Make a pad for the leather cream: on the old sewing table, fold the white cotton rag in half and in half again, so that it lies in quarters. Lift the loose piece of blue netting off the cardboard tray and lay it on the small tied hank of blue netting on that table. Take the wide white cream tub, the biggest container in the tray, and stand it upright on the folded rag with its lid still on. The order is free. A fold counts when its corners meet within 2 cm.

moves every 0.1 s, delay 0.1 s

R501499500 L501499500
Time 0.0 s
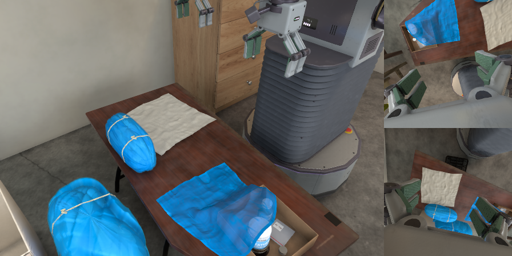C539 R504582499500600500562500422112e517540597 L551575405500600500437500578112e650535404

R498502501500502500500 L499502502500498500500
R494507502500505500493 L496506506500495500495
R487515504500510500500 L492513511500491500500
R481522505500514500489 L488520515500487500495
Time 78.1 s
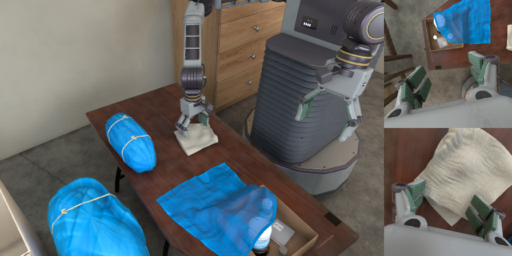C539 R503679469502600501425502434106e512580560 L580601379485598486431500573092e689543396

R500498501500500500490
hold
hold
hold
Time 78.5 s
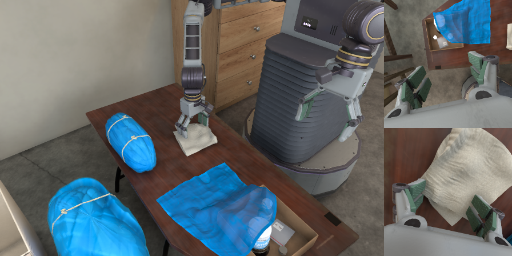C539 R503678468501600500425501434099e512580560 L580601379485598486431500573092e689543396

R501493502
R500485502501499500490e500491500
R493478502501494502490
R485476503501488504486
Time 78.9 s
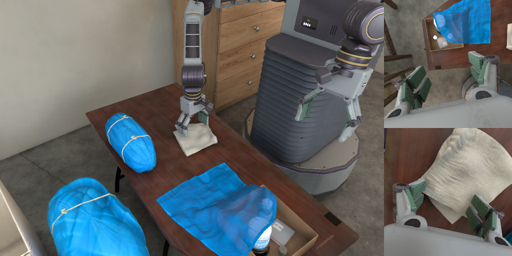C539 R503676469501600501426501433096e512578561 L580601378485598486431500573092e689543396

R480483504502485505500
R478489503502483505491
R477492503503483505500
R477492504503483505489
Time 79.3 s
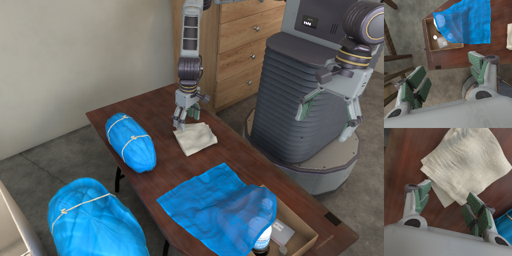C539 R497669470495600502438499421080e512574561 L580601379485598485431500573092e689542396

R478493504503483505500
R478493504503483505490
R478493503502484505500
R480493503502485504496
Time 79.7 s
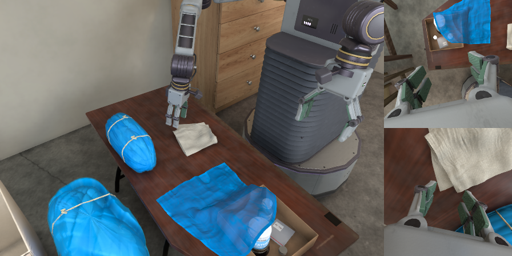C539 R485666471486599505464499407056e512572561 L580601379485598485431500573092e689542396

R485495503502488504500
R490496502501492503500
R495497501
hold
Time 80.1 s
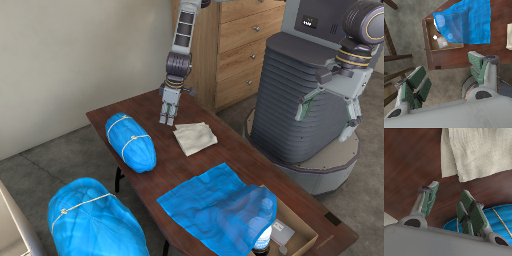C539 R479664472480598504481500402052e512571561 L580601379485598485431500573092e689542396

hold
hold
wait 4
R504503497499495500505
R507507493498489500511
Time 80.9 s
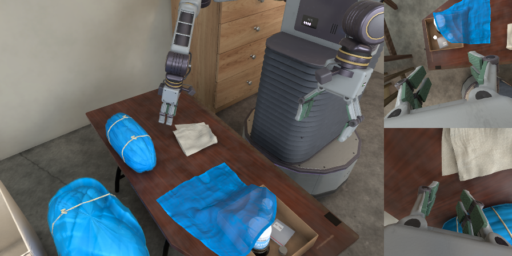C539 R478664472480598504482500402052e512571561 L580601379485598486431500573092e689542396

R510511490498485500500
R510513489498484501500
R508515492499489500500
R504515497499494500500
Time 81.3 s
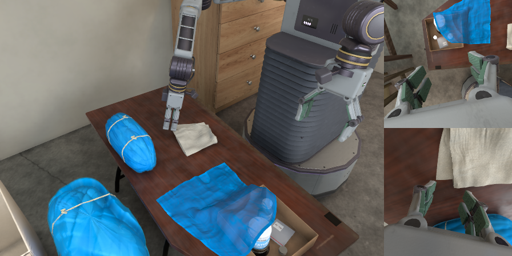C539 R481669468479598498502498400063e512573560 L580601379485598486431500573092e689542396

R501514499
R501512501
R501506501
R501503501
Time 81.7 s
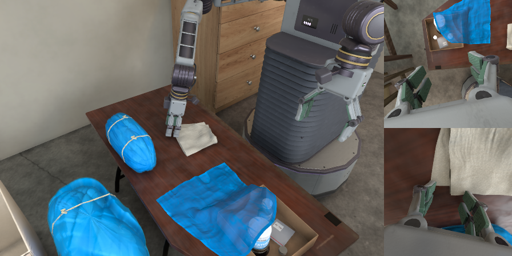C539 R482675467480598496507497400063e512577559 L580601379485598485431500573092e689542396

hold
hold
R501503500500499500494
R500502498500498500490
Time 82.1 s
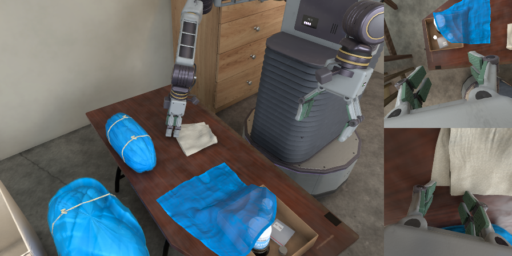C539 R482675467480598496507497400063e512577559 L580601379485598485431500573092e689542396

R500502497500497500500
R500502498500496501490
R500502497499495501500
R499502497500494500490
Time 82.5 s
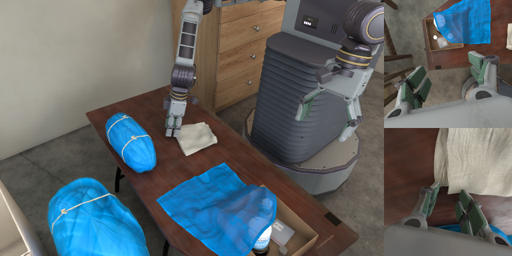C539 R482675464480598494513497401044e513577558 L580601379485598486431500573092e689542396

R499502496500493500500
R500502496500492501491
R500502496500492501500
R500502496500491500497
